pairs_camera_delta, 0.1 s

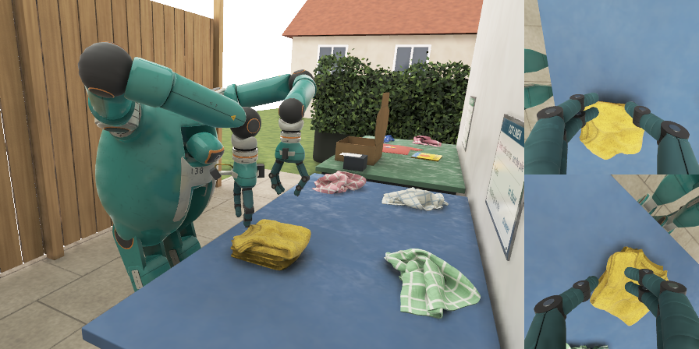R -43 103 884, -2 93 36, -23 -35 91, 36, tips 0 -27 145, 12 26 146, -12 26 147. L 80 45 1070, -2 97 26, 89 13 -44, 36, tips 0 27 145, 12 -26 147, -12 -26 147. Base. Camera 1290, 4 -97 -26

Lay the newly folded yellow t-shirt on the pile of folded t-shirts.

R: position x=-1 y=+4 z=+7 rotation rx=+0.3 ry=+7.7 rz=+2.3 thumb thumb_x=+0 thumb_y=+0 thumb_z=+0 index index_x=+0 index_y=+0 index_z=+1 middle middle_x=+0 middle_y=+0 middle_z=+0 | L: position x=+0 y=+0 z=+0 grip=-1 thumb thumb_x=+0 thumb_y=+0 thumb_z=+0 index index_x=+0 index_y=-1 index_z=+1 middle middle_x=+0 middle_y=+0 middle_z=+0 | base forward=+0 left=+0 turn_left=+0.0
